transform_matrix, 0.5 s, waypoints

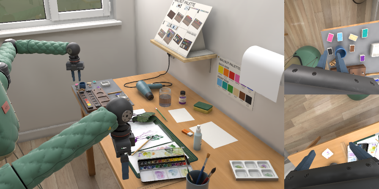R 608 -607 191, 0 0 -100, 0 100 0, 110. L 499 510 76, 0 -1 -100, 97 -23 0, 27. Base. Camera 483 -1450 857, 21 88 -43, 97 -24 -2
right matrix: -1.000 0.000 -0.002 0.608 0.000 1.000 0.000 -0.607 0.002 0.000 -1.000 0.191; gripper: 0.110
left matrix: 0.228 0.974 -0.001 0.499 0.974 -0.228 -0.010 0.510 -0.010 0.001 -1.000 0.076; gripper: 0.027
base: 0.000 0.000 0.000

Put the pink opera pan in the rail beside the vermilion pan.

right matrix: -1.000 0.000 -0.002 0.608 0.000 1.000 0.001 -0.607 0.002 0.001 -1.000 0.191
left matrix: 0.300 0.954 -0.002 0.493 0.954 -0.300 0.002 0.552 0.001 -0.003 -1.000 0.051
